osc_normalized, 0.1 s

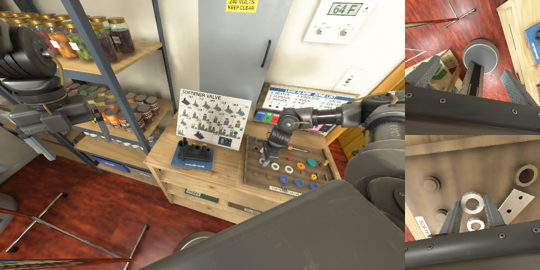R 375 -473 884, 0 0 -100, 88 -48 0, 38. L 435 196 1245, -10 11 -99, 25 -96 -13, 110. Head -20 48. Camera 125 -27 1524, 63 -23 -74, -34 -94 0

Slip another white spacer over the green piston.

[0.029, 0.061, 0.101, 0.000, 0.000, 0.000, 0.41, 0.000, 0.000, 0.000, 0.000, 0.000, 0.000, -1.00, 0.000, 0.000]
